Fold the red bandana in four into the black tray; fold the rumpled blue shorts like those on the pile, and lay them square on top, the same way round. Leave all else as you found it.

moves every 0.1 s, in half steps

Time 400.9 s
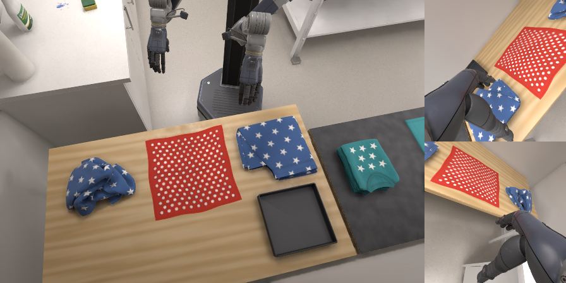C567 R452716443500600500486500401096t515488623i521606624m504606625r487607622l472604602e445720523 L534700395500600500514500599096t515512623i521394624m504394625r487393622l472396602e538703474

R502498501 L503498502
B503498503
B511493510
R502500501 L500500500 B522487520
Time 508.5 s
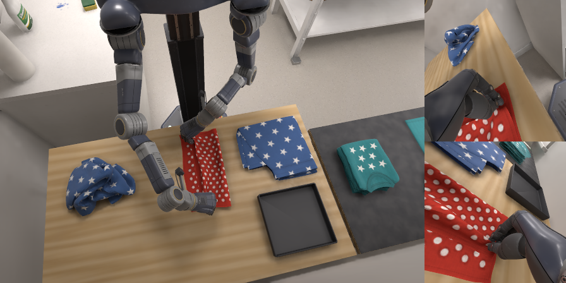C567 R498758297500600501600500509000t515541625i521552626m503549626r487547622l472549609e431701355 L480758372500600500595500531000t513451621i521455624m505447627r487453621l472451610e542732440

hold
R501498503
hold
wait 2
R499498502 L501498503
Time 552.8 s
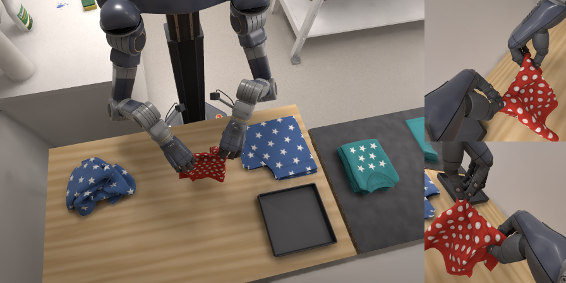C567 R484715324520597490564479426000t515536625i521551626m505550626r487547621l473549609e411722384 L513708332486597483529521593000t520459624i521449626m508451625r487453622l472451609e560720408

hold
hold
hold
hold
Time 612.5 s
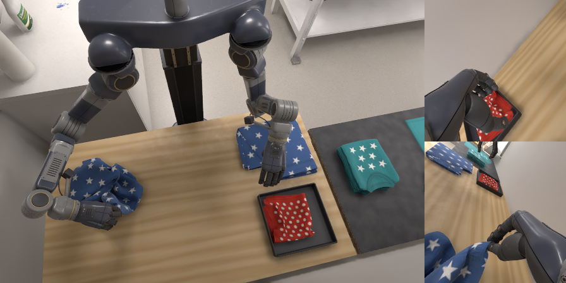C567 R422722282523597500596477484000t516540625i523553626m509553627r487547622l472549609e376703355 L549713316497598481519520596057t515489625i521417625m504417625r487417622l473415609e554729396

R524424507494520485500e498504512 L478490502489514503500
R524424507494518485500e497502510 L478490502488514505500
R524422507494518485500e496500507 L478488502486514504500
R523422508493518484500e496500507 L476488502486514504500
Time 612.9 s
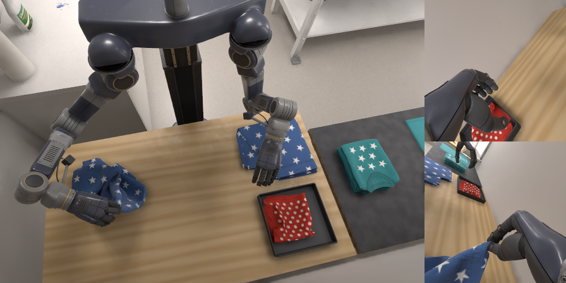C567 R426707283532595493591468473000t516540625i523553626m509553627r487547622l472549609e375703357 L544711315492596473527528592057t515489625i521417625m504417625r487417622l473415609e551730399

R521422507493518484500 L476488502488514505500
R521422507493516484500 L476488502488514505500
R521422507493516484500 L477488501488512505500
R520422509491516483500 L477488501490512506500
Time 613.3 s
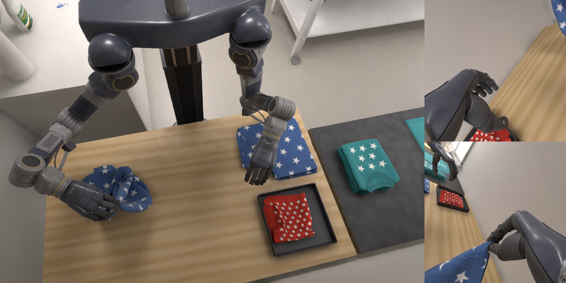C567 R432688284542589482581455462000t516540625i523553626m509553627r487547622l472549609e375703358 L537708315486593465536538585057t515489625i521417625m504417625r487417622l473415609e548731400

R520422509490516485500e493490501 L477488501490514506500
R518422508492516486500e489484499 L477488501490514506500
R517422510492514486500e491482492 L476488502490512506500
R516422509492514486500e490482490 L477488501490512506500
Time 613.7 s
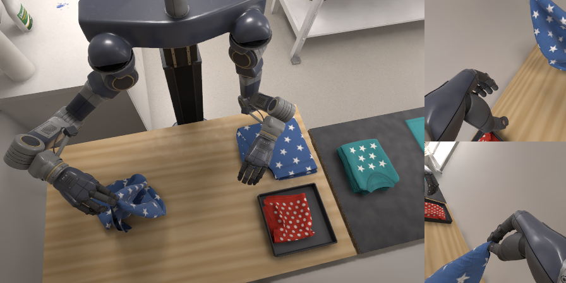C567 R436671285548583471571444457000t516540625i523553626m509553627r487547622l472549609e373700357 L532706314478589460542546578057t515489625i521417625m504417625r487417622l473415609e546731401

R516420509492514486500e489476487 L478488502490512506500
R516420509491512488500e487472486 L478490502490510506500
R515420511491512488500e487470486 L478490502490510506500
R512420511491514488500e487468486 L478488502492512507500
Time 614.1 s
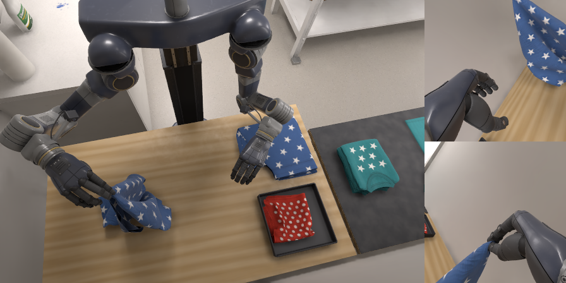C567 R439653286552576461560435454000t516540625i523553626m509553627r487547622l472549609e370694354 L526703314471585456547553571057t515489625i521417625m504417625r487417622l473415609e544732402

R512420511491514488500e487464486 L479488500492512507500
R515420511491512488500e485460485 L479490500492510507500
R515420511488512489500e488458484 L479490500492510507500
R511420513488512489500e486456488 L479488500492510507500
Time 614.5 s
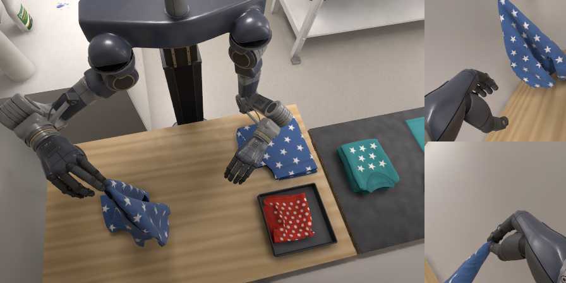C567 R442636287554568450550427454000t516540625i523553626m509553627r487547622l472549609e367685351 L521701313463580453550560563057t515489625i521417625m504417625r487417622l473415609e544732402

R511420513490510490500e486452488 L478488502492510507500
R509420512490510490500e489448487 L478488502492510507500
R509420512490512490500 L479488500493510508500
R510420515490510490500 L479490500494510506500
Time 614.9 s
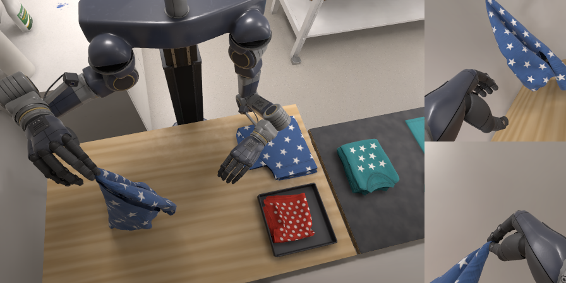C567 R443618289554560441540420456000t516540625i523553626m509553627r487547622l472549609e364673348 L516698313456576452551565556057t515489625i521417625m504417625r487417622l473415609e544732402

R508422514489510491500 L479490500494510506500
R508430511489508491500e496452495 L481490501494508506500
R506440510491506492500 L486492501495506504500
R504456509494506494500 L490494501496504503500
